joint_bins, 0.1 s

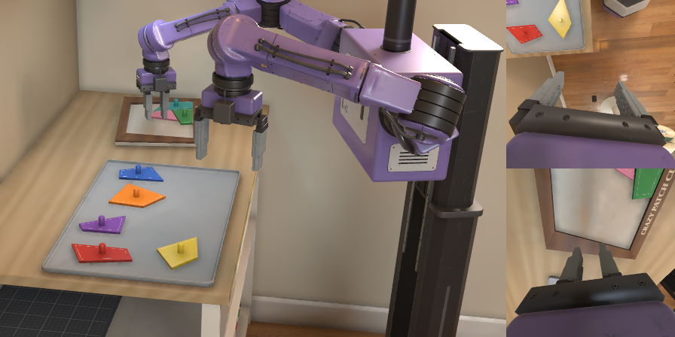R joints 111 62 60 87 -51 -95 -52, 541 -398 881, 0 -1 -100, -98 -22 0, 32. L joints 151 61 47 99 75 123 -133, 464 349 1092, 0 0 -100, -87 50 0, 94. Torso joints 688. Camera 681 1650 1685, -18 -89 -42, -98 17 5

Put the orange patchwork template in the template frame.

126 117 130 128 128 132 139 88 128 128 128 129 128 128 128 255 129
